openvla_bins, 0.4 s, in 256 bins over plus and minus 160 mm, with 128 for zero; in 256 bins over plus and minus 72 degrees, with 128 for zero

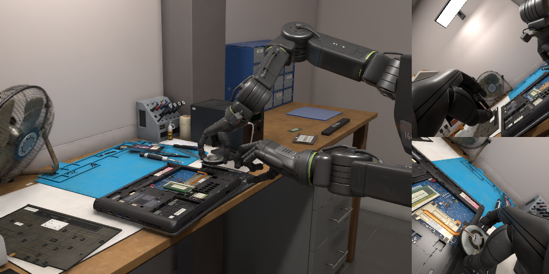R 23 55 1179, -4 97 25, -86 -16 48, 51, tips 13 7 105, 20 71 105, 6 72 105, -8 35 47, -19 35 42. L 79 66 857, -65 50 57, 54 83 -11, 23, tips 13 -22 105, 20 -57 106, 5 -57 105, -8 -34 55, -18 -33 50. Camera 450, 0 -96 -28

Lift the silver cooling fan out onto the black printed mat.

154 134 139 130 126 131 116 128 128 128 128 128 128 128 128 128 128 128 128 128 128 128 128 128 128 128 128 128 73 128 128 128 128 128 128 128 128 128 128 128 128 128 128 128
